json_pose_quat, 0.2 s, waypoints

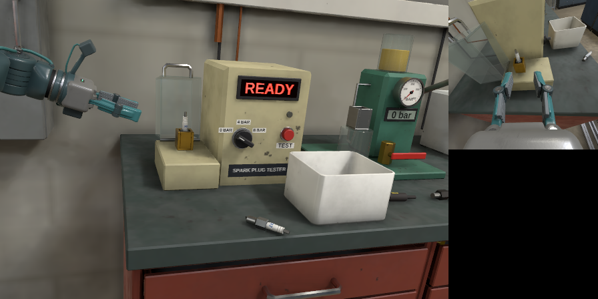R 619 -498 155, 10 -94 -32, -99 -6 -13, 41. Camera -184 -465 320, 92 -28 -29, -27 -96 8
{"arm": {"position": [0.619, -0.498, 0.155], "rotation": [0.359, 0.565, -0.582, 0.462], "gripper": 0.041}}

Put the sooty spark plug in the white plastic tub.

{"arm": {"position": [0.618, -0.509, 0.160], "rotation": [0.393, 0.596, -0.507, 0.483]}}
